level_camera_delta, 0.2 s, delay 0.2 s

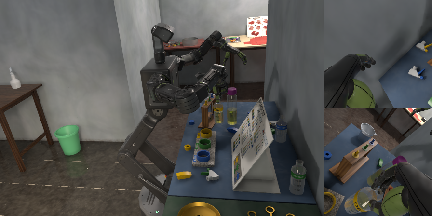R 244 603 1376, 1 100 0, 28 0 96, 18, tips 15 30 124, 24 63 125, 5 63 125, -10 42 56, -22 42 51. L 423 525 1737, 10 99 -4, -91 11 40, 96, tips 15 21 118, 21 -115 119, 4 -115 120, -13 -116 116, -29 -113 96. Base. Camera 1642, -5 41 91, 99 11 0

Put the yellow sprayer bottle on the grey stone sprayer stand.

R442509499500445500485t502525491i497486495m500488495r500502499l500500500 L500500500t500500500i500500500m500500499l500500500 B500500500
